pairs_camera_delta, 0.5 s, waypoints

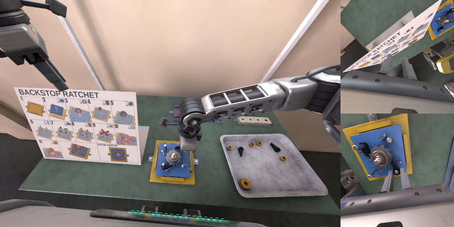R 57 131 454, 0 65 76, 3 -76 65, 18. L -282 -80 290, 0 64 77, 63 60 -50, 30. Base. Head 4 50. Camera 502, 0 -64 -77

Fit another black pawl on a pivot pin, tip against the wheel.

R: position x=+0 y=+8 z=+9 rotation rx=+0.1 ry=+0.0 rz=+0.0 grip=-18 | L: position x=+0 y=+0 z=+0 rotation rx=-0.4 ry=+0.1 rz=-0.1 | base forward=+0 left=+0 turn_left=+0.0 | head pan=-0.2 tilt=+0.0
